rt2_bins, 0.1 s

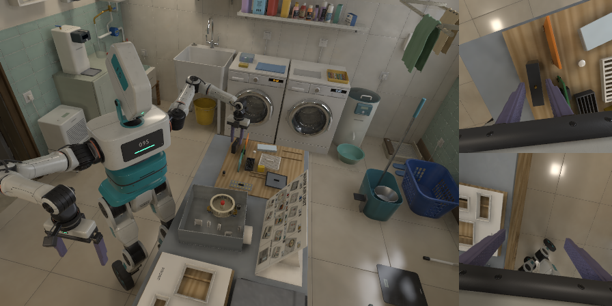R 449 -409 270, 0 0 -100, -82 -58 0, 128. L 141 622 76, 0 0 -100, 92 40 -1, 44. Base. Camera 1095 -477 1105, -53 58 -61, 70 71 7

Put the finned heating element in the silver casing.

0 128 128 128 128 128 128 0 128 128 124 128 128 128 168 128 128 128
